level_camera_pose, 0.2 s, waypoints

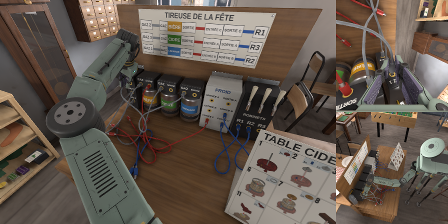R -219 354 669, -28 90 34, -85 -40 35, 15. Base. Camera 563, 0 63 78, 100 0 0
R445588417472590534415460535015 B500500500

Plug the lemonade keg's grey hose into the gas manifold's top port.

R444592420471589534416459535000
